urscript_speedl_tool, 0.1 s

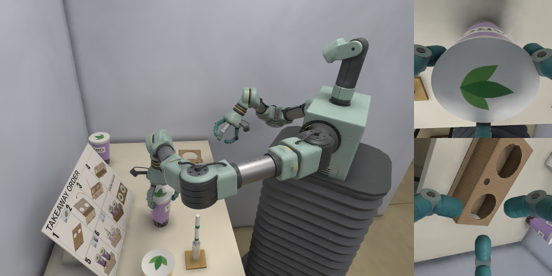R 97 692 1118, -50 82 -27, -85 -53 -4, 45, tips 0 -30 132, 26 16 133, -27 15 133. L -133 746 781, -2 100 0, -57 -1 82, 80, tips 0 51 146, 40 -24 146, -41 -23 146. Base. Camera 1677, 3 52 85, 100 -5 0

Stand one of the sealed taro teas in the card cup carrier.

speedl(in_tool([-0.002, 0.002, 0.003, 0.00, 0.00, 0.00]), a=5) # right
rq_move(175) # right
set_thumb([0.000, 0.000, 0.000]) # right
set_index([0.000, 0.000, 0.000]) # right
set_middle([0.000, 0.000, 0.000]) # right
speedl(in_tool([-0.001, 0.003, -0.109, 0.00, 0.00, 0.00]), a=5) # left
rq_move(138) # left
set_thumb([0.000, 0.000, 0.000]) # left
set_index([0.000, 0.000, 0.000]) # left
set_middle([0.000, 0.000, 0.000]) # left
set_base([0.000, 0.000, 0.00])
